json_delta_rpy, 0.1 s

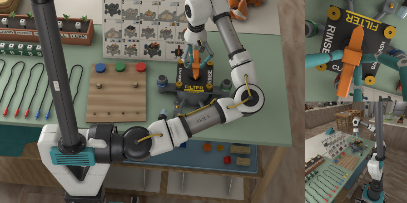R 507 -401 178, -2 -1 -100, 27 96 -2, 20, tips 0 -29 199, 11 6 197, -4 6 197. Base. Camera -538 -305 1411, 57 4 -82, 4 -100 -2

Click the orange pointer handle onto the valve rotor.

{"arm": {"position": {"x": -0.2, "y": 0.8, "z": -0.8}, "rotation": {"roll": 0.1, "pitch": 0.0, "yaw": -0.3}, "grip": 0.03, "middle": {"middle_x": -0.5, "middle_y": 1.4, "middle_z": 0.9}}}
